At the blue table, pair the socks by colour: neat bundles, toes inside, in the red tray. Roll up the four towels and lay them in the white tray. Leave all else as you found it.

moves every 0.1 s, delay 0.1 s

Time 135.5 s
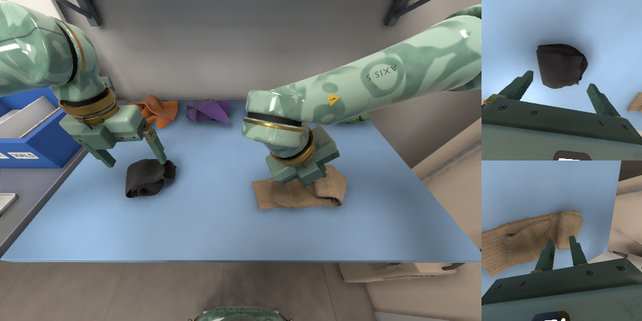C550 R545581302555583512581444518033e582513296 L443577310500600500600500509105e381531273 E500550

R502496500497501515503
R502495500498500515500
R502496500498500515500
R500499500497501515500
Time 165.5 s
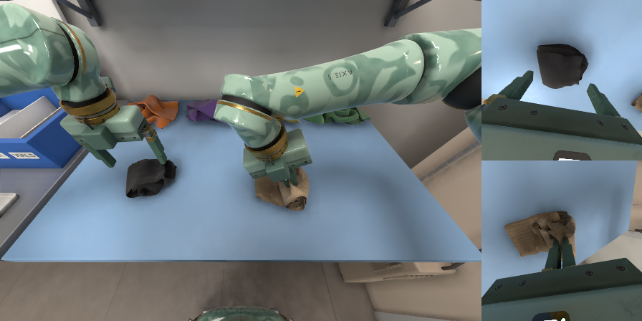C550 R532584299552585499585448498005e574522301 L443578310500600500600500509105e381531273 E500550

R491510500500498485500
R492511500500499486500
R493510499500499487500e461496495
R496506499500499492500
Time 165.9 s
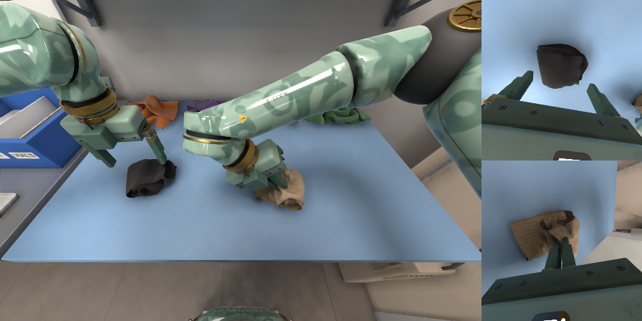C550 R528588300569572500572431500005e556521301 L443578310500600500600500509105e381531273 E500550

hold
hold
hold
hold
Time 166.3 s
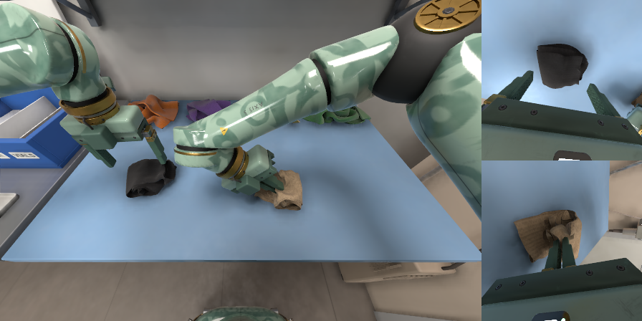C550 R527589300574567501567426500005e550520299 L443578310500600500600500509105e381531273 E500550

hold
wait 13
R496495501500501500500
R492491501500502500500
R491489501500503500500
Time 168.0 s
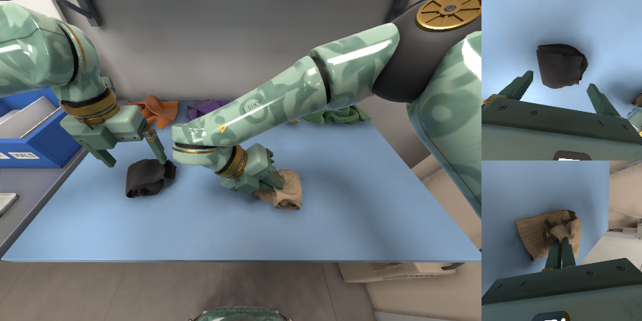C550 R525588300574567500567426500005e550519299 L443578310500600500600500509105e381531273 E500550

R491490501500503499500
R489495501
R486499502500502498500
R485501502500502497500
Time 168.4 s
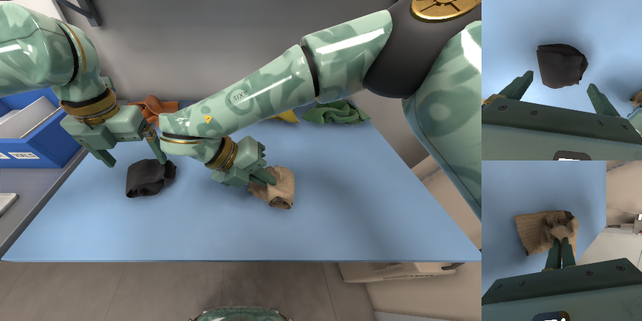C550 R522585300575567497567425497005e545517298 L443578310500600500600500509105e381531273 E500550

R486503501500502498500
R489507501500502499500
R492510501
R493512501500501500500
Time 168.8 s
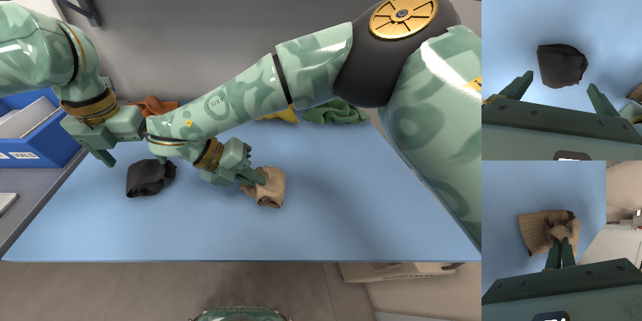C550 R515587302577564494564423495005e538519296 L443578310500600500600500509105e381531273 E500550

R494511500
R496507500
hold
hold
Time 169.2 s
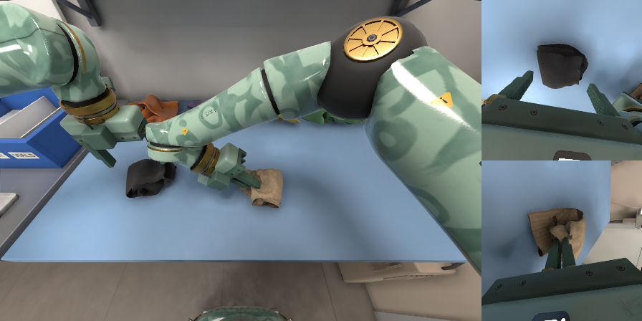C550 R513591302577564494564423495005e535523296 L443578310500600500600500508105e381531273 E500550

hold
R502498499500500500510
R503496499500500500517
R503495499
R502495499
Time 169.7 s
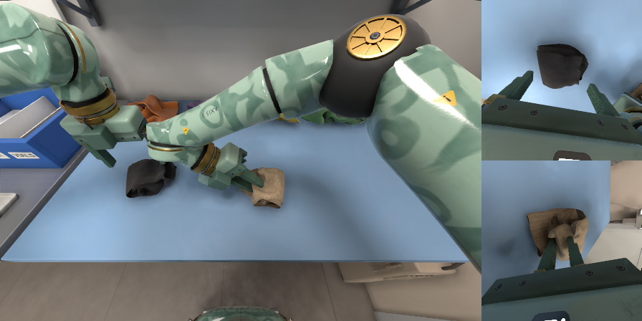C550 R514591302576564494564423495022e535522296 L443578310500600500600500509105e381531273 E500550

R499493500
R497493500
R497496499
R499499499
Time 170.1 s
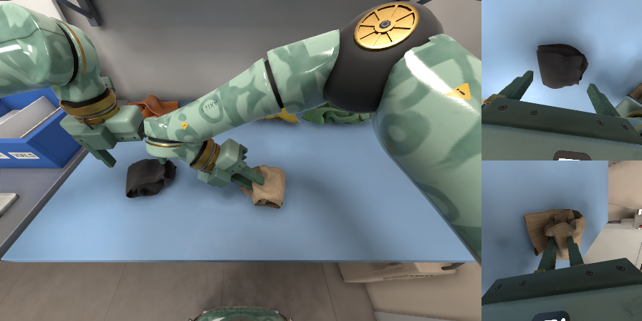C550 R514588302576564494564423495022e535520295 L443578310500600500600500509105e381531273 E500550

hold
hold
R499495498501500506503e513500505
R498491497501500511504e525498508
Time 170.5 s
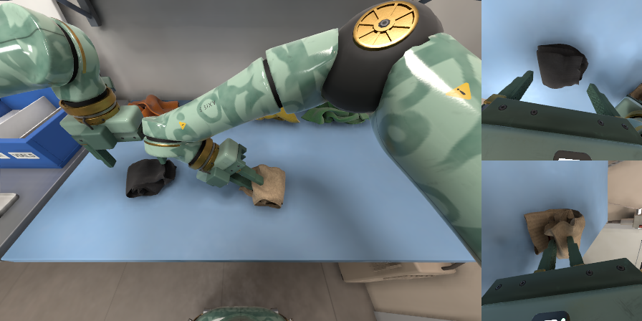C550 R513588302576565494565424495022e535520295 L443578310500600500600500509105e381531273 E500550

R499489497501500514500e529499509
R499490497501499514512
R500491498501499515500
R502493499501500515511
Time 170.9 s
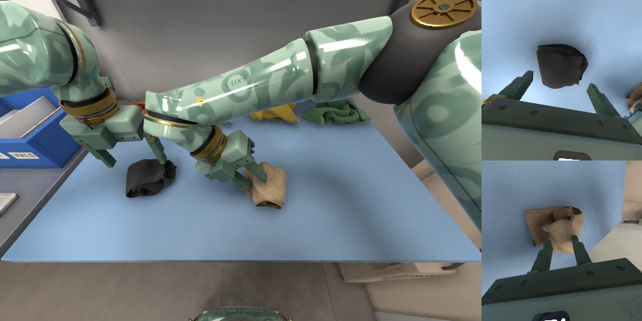C550 R512584301561579496579439495038e546520299 L443578310500600500600500508105e381531273 E500550

R503493499501501515500
R502492499501501516511
R502492499501500516500
R503493500501500515516
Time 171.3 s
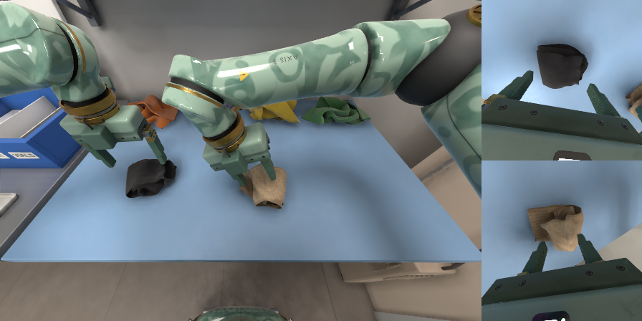C550 R513581300541591497591459493060e560522301 L443578310500600500600500509105e381531273 E500550

R504495500501500514500
R505496499501500514516
R506497499500500514500e532518499
R506497499500500514516e532519497
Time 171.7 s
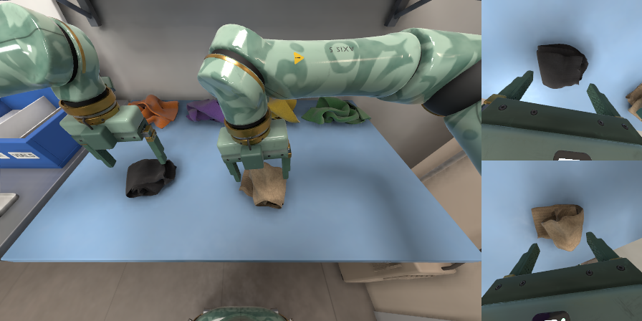C550 R515579300521598499598479493092e574526301 L443578310500600500600500509105e381531273 E500550

R506497500501500514500e530517495
R505496499501500513500e526517495
R503498499501500508500e516512497
R501499500500500503500
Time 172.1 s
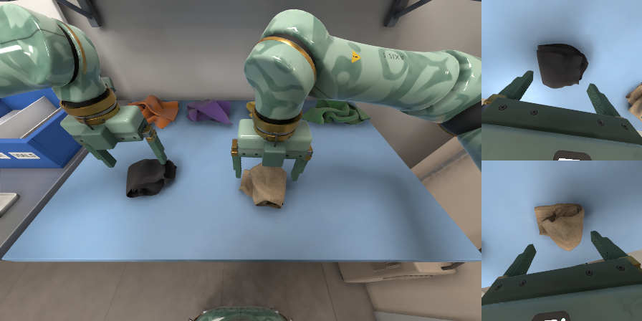C550 R517578300501600500600499493108e586534300 L443578310500600500600500509105e381531273 E500550

hold
hold
R502504499506500500500 L500504499506500500500
R503508499512500500500 L500509498512499500500
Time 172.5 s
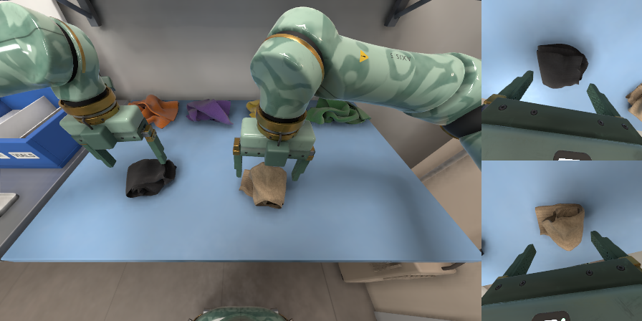C550 R517578300500600501600500493108e588535299 L443578310500600501600500509105e381531273 E500550

R503508499515500500500 L499510497515499500500
R503508499515500500500 L500510497515499500504
R503508499515500500500 L500510497515499500500
R503508499515500500500 L500510497515499500500
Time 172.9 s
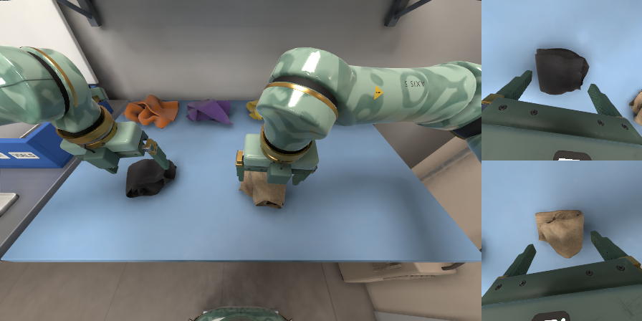C550 R518581300500598519600502493108e590535299 L443582309500598519600498510110e378534269 E500550

R503508499515500500500 L500510497515499500500
R503507499514500500500 L500508499512500499500
R502504499509500500500 L500504500507500499500
hold
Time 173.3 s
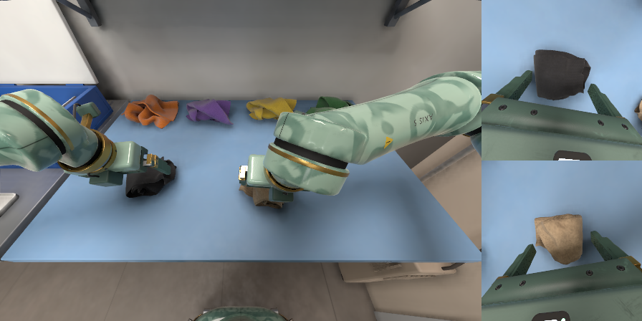C550 R520585300500591541600503494108e589533299 L443586308500592540599496510109e374539264 E500550

hold
hold
R500506503500500499500 L498505501
R500513507 L498511504
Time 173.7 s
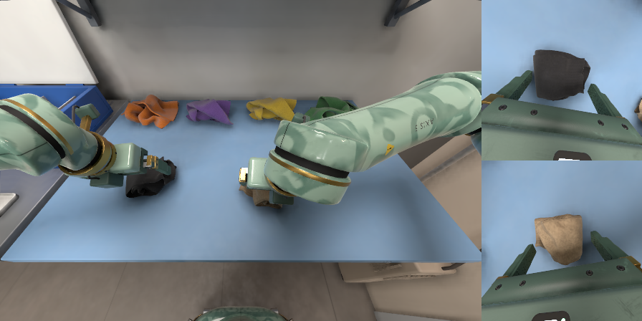C550 R520585300500591542600503494108e588533299 L443586308500591541599495510109e374539264 E500550

R499516508 L498514505501500501500
R499515508e501504500 L498514505
R499514507500499500500e501502500 L498514504
R499513507e500501500 L498513504
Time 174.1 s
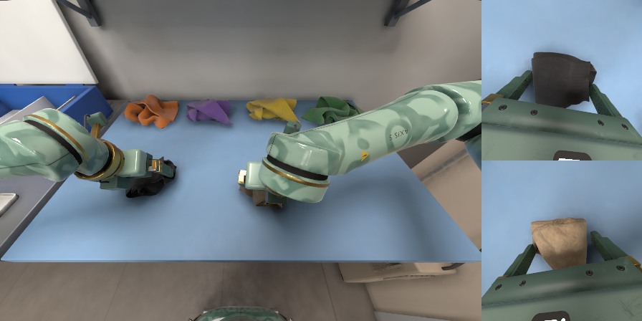C550 R520592304501591542600502494108e588535299 L442593311499591542599496510109e374542264 E500550

R500509504e500501500 L499508503
hold
hold
hold
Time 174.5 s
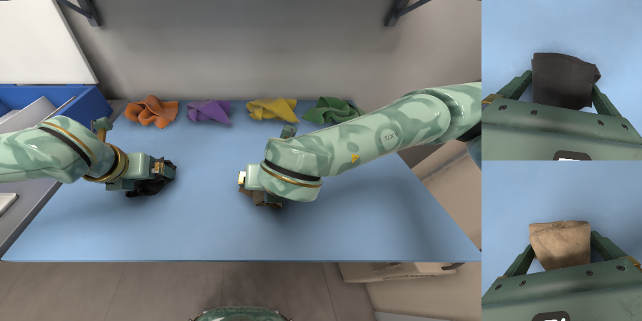C550 R519595305500591542600502495108e588535299 L441595312499591542599496510109e374544264 E500550

R500499500499500500497 L500500499501500500497
hold
L500500500500500499497
R500500499500500500497
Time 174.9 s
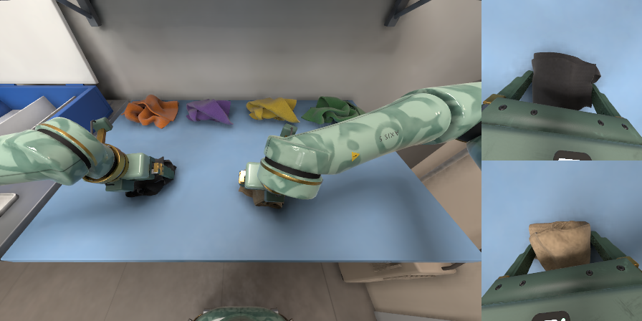C550 R519595305500591541600502495105e589535299 L441595311499591542599497510103e374544264 E500550

L500500500500500500497
R500500500500500500497
L501500500500500500497
R500499499501500500497
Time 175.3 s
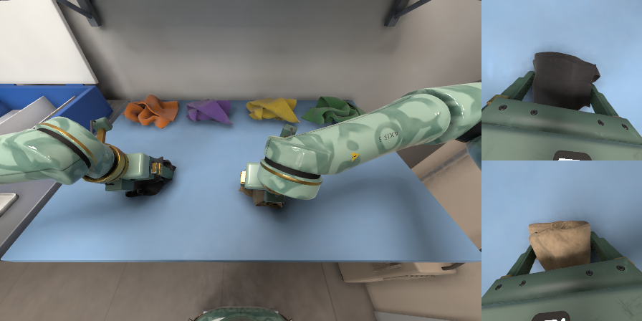C550 R519595305500591541600502494099e589536299 L441595312499591542599497510097e374544264 E500550

L500499500500501499497
R500500500500500500497
R500500500 L500500499500500500497
R500499500500500500497
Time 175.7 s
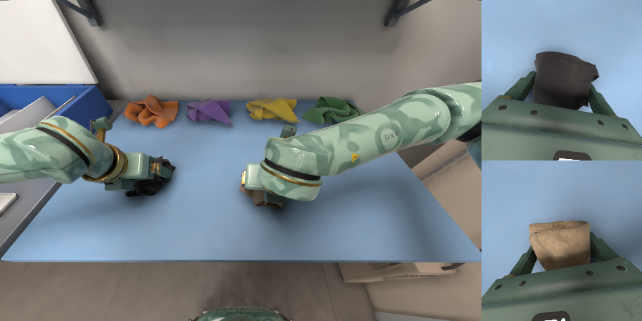C550 R519595305500591542600502495093e589535299 L441595312500591542599496509095e374544263 E500550

R500499499 L501500499500500500497
R500499499500500500497
L500499500500500499497
R500500500500500500497
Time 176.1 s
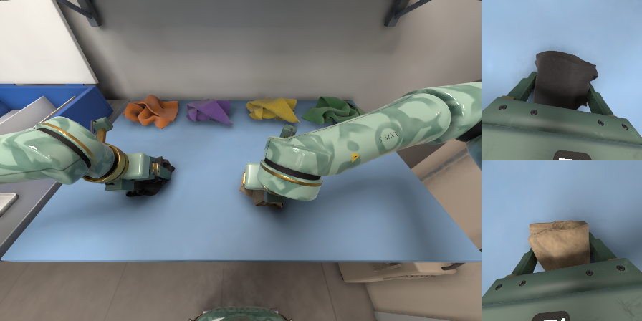C550 R519595305500591542600502495087e589535299 L441595311499591542599496509086e374544264 E500550

L500500500500500500497
R500500499500500500497
L500499499500500500497
R500499500500500500497
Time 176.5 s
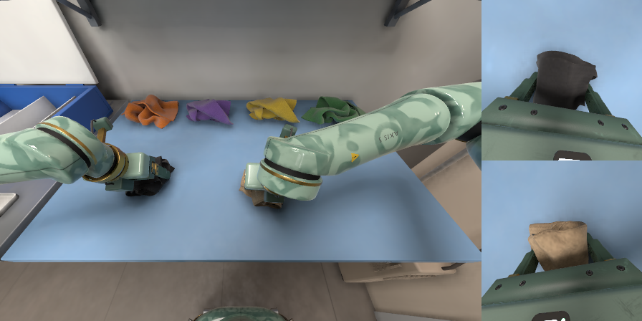C550 R519595305500591542600502495081e589535299 L441595312499591542599496510080e374544263 E500550

R500499500 L500499500501500500497
R500499500500500500497 L500500500
R500500499 L500500499500500500497
R500500499500500500497
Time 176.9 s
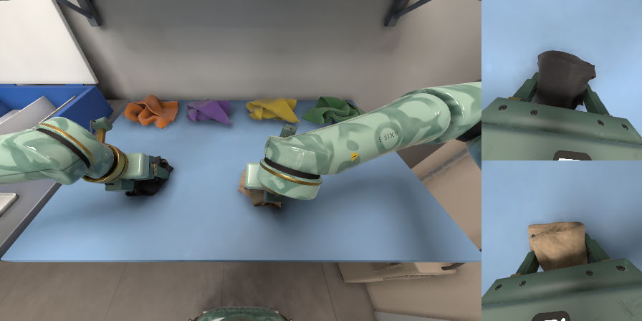C550 R519595305500591542600502495075e589535299 L441595312499591542599496510074e374544263 E500550

L500499500500500500497
R500499500500500500497
L500500500500500500497
R500499499500500500497
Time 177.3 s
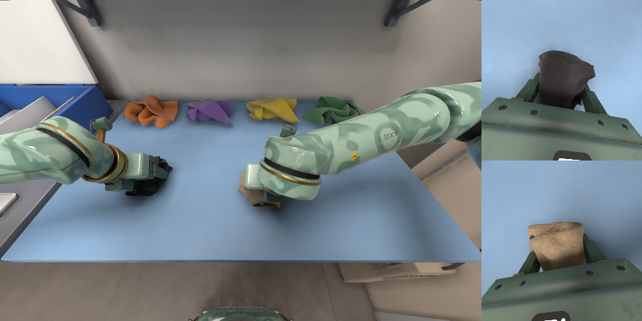C550 R519595305500591542600502495069e589535299 L441595312500591542599496510069e374544263 E500550

R501500499 L500500499500500500497
R500500499500500500497
R500500500 L500499499500500500497
R500499500500500500497
